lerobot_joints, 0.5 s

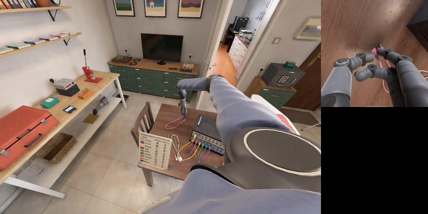R joints 69 49 -105 46 -74 10 -64, 706 -727 809, -27 0 -96, -86 46 24, 0, tips 0 -11 167, 15 13 177, -15 -25 119. Torso joints 918. Base. Camera 127 -55 1738, 61 -39 -69, -54 -84 0
{"j1.pos": 69.3, "j2.pos": 49.3, "j3.pos": -105.1, "j4.pos": 46.2, "j5.pos": -73.5, "j6.pos": 10.0, "j7.pos": -63.6, "grip.pos": 0, "thumb_x.pos": 0.0, "thumb_y.pos": -10.7, "thumb_z.pos": 167.2, "index_x.pos": 15.2, "index_y.pos": 13.4, "index_z.pos": 177.3, "middle_x.pos": -15.2, "middle_y.pos": -25.4, "middle_z.pos": 119.4, "t1.pos": 918.1, "forward.pos": 0.0, "left.pos": 0.0, "turn_left.pos": 0.0}

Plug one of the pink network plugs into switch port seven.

{"j1.pos": 72.9, "j2.pos": 50.2, "j3.pos": -109.3, "j4.pos": 50.9, "j5.pos": -73.7, "j6.pos": 10.2, "j7.pos": -59.3, "grip.pos": 0, "thumb_x.pos": 0.0, "thumb_y.pos": 0.2, "thumb_z.pos": 160.9, "index_x.pos": 15.2, "index_y.pos": -2.4, "index_z.pos": 170.8, "middle_x.pos": -15.2, "middle_y.pos": -25.4, "middle_z.pos": 119.9, "t1.pos": 917.4, "forward.pos": 0.1, "left.pos": 0.0, "turn_left.pos": 0.0}
